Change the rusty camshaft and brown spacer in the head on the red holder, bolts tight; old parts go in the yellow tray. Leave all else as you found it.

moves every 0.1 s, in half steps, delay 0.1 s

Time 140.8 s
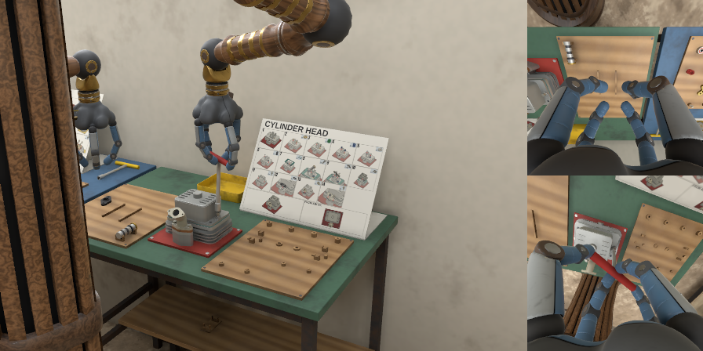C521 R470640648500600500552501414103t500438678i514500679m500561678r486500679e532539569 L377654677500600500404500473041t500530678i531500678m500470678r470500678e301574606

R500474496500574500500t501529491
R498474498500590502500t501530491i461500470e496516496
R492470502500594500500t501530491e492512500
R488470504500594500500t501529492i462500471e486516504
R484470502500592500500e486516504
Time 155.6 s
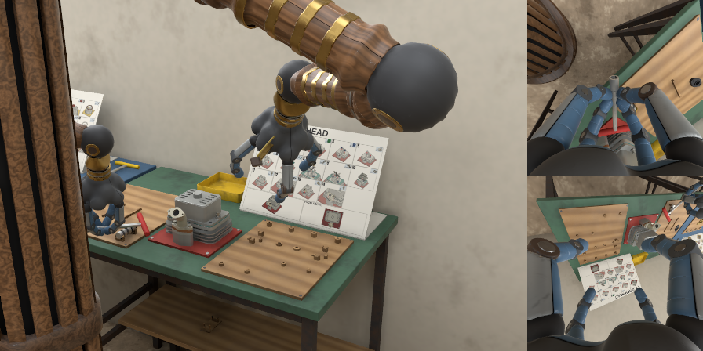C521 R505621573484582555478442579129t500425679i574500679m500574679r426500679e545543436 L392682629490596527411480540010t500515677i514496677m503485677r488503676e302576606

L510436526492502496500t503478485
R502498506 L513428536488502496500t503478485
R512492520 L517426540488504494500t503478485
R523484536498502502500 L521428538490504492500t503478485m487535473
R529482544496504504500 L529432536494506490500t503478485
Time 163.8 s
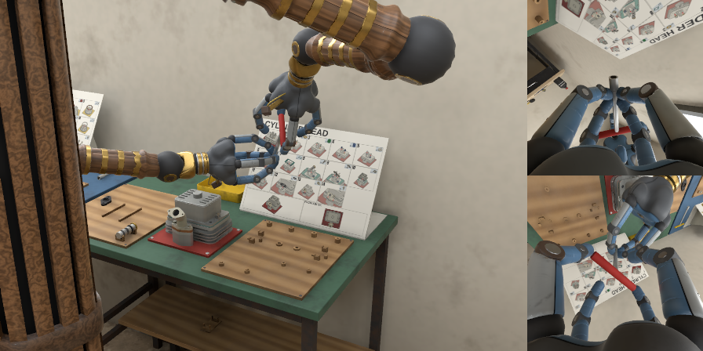C521 R513617632481584551496447585109t500436679i543500679m500564679r456500679e562543499 L506640646596500527473517595010t500515676i514496677m502485676r488503676e349606585

Ri495500500r505500500 Lt506478485
Ri495500500r505500500 Lt506478485
Ri495500500r505500500 Lt506478485
Ri495500500r505500500 Lt506478485
Ri495500500r506500500 Lt506478485
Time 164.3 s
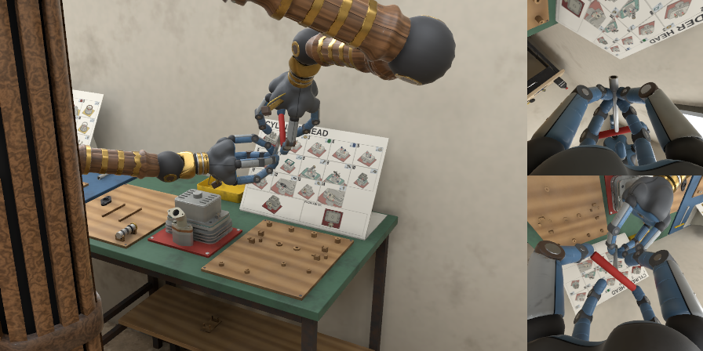C521 R513617632481584551496447585109t500436679i536500679m500564679r464500679e562543499 L506640646596500527473517595010t500515676i514496677m502485676r488503676e349606585

Ri495500500r506500500 Lt506478485
Ri495500500r506500500 Lt506478485
Ri495500500r506500500 Lt506478485
Ri494500500r506500500 Lt506478485
Ri494500500r506500500 Lt506478485
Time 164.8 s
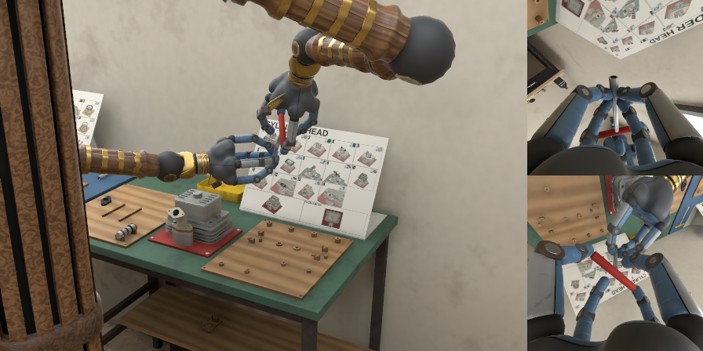C521 R513617632481584551496447585109t500436679i529500679m500564679r472500679e562543499 L506640646596500527473517595010t500515676i514496677m502485676r488503676e349606585

Ri494500500r506500500 Lt506478485
Ri494500500r506500500 Lt506478485
Ri494500500r506500500 Lt506478485
Ri494500499r507500499 Lt506478485
Ri494500499r507500499 Lt506478485
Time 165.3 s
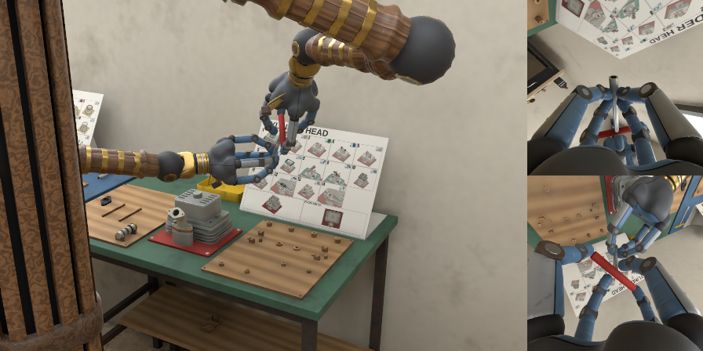C521 R513617632481584551496447585109t500436679i520500679m500564679r481500680e562543499 L506640646596500527473517595010t500515676i514496677m502485676r488503676e349606585

Ri494500500r506500500 Lt506478485
Ri498500500r505500500 Lt506478485
Rt500509498i489500493m500487498r512500493 Lt506478485
Rt500521495i474500482m500471493r526500481 Lt506478485
Rt500530491i463500471m500457486r537500470 Lt506478485
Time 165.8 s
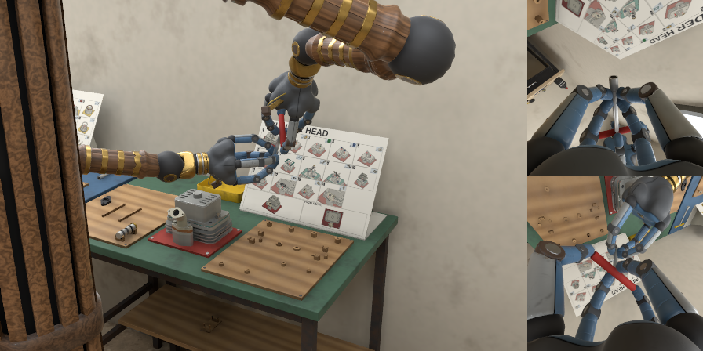C521 R513617632481584551496448585103t500439678i515500678m500562678r487500678e562543499 L506640646596500527473517595010t500515676i514496677m502485677r488503676e349606585

Rt500530491i463500471m500458486r537500470 Lt506478485i466521472
Rr536500471 Lt506478485
Ri464500472 Lt506478485
Lt506478485
Lt506478485
Lt506478485
R498496498 Lt506478485
Lt506478485
Lt506478485r528479478
Lt506478485
Lt506478485
Lt506478485
R498496496 Lt506478485
R498494496 Lt506478485
Lt506478485
Lt506478485
Lt506478485
Lt506479486i467521473m482535471r527479479
Lt505484490i474518481m485527480r520482486
Lt503490494i482515488m488519487r512486492
Lt502493496i487513492m490514492r508488495
Lt502495498i491511495m491510495r505490498
Lt502496498i493510496m492508496r503491498
Lt501497499i494509497m493507497r502492499
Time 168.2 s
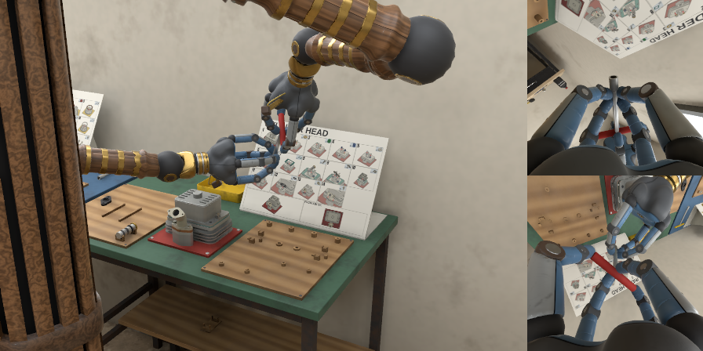C521 R513617632481584551496448585103t500439678i515500678m500562678r487500678e562543499 L506640646596500527474517595013t500516678i515496678m502484678r486503677e349606585

Lt501498499i495508498m494506497r501492499
Lt501498499i496508498m495505498r501493500
Lt501498499i497507498m495504498
Lt501498499r501494500
Lt501498499i498504498m496504498r501496499
Lt500499499i499502499m499502499r501498499
Lt500501500i499500500m501500500r500500499
Li501500500m500499500r499500500
Lt500502500i501500500m500498500r498500500
Lt500502500i503501500m499498500r498500500
Lt500505500i505501500m499495500r495500500
Lt500512500i513503500m499490500r489498501
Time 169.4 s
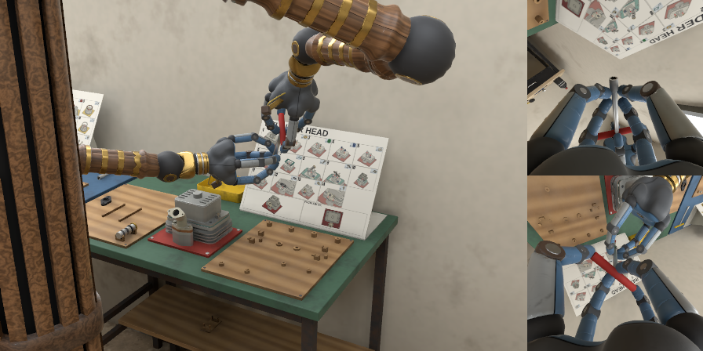C521 R513617631481584551496448585103t500439678i515500678m500562678r487500678e563543499 L506640646596500527473517595021t500521678i519496678m501480679r481503677e349606585

Li512503501m499490500r489498501
Li509503501r492498501
Lt500502501r496499501
hold
hold
L482500492r499499500
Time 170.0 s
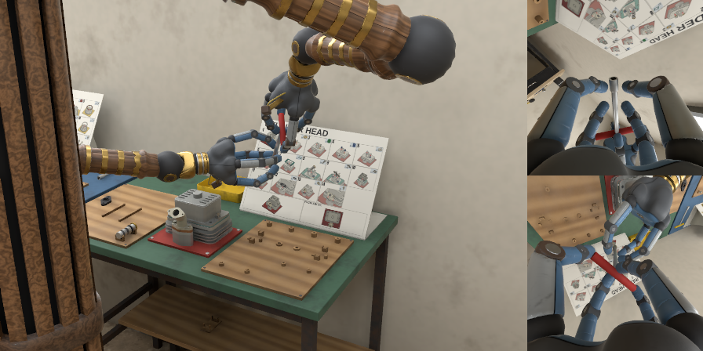C521 R513617631481584551496448585103t500439678i515500678m500562678r487500678e563543499 L506640646596500527473517595042t500531679i531499679m501470679r470501679e349606585

L462500487
L444498483
L436496481
L444500483
L460498487
